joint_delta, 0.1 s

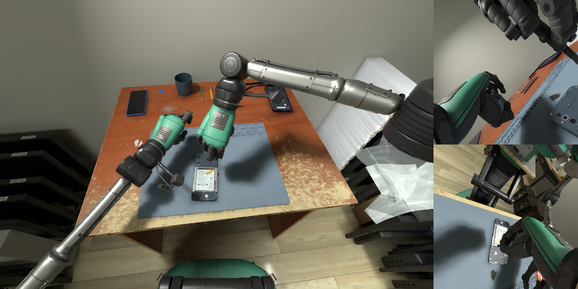R joints 87 24 -88 85 113 -87 -102, 429 -5 847, 10 7 -99, -93 36 -7, 0, tips 13 38 124, 21 48 122, 4 54 123, -9 33 67, -19 34 62. L joints 6 29 -24 111 -5 -8 22, 549 96 824, 73 -26 -63, -52 38 -76, 10, tips 17 -29 107, 18 -65 108, 6 -43 74, -10 -40 66, -21 -40 60. Torso joints 217. Base. Head 0 44. Camera 148 0 1258, 60 0 -80, 0 -100 0

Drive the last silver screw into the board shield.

R499502501501500503505501t498508497i500499500m501495497r500500500l501500500 L500500500500500500500499t500500500i500501500m500500500r500500499l500500500 B500500500 E500500
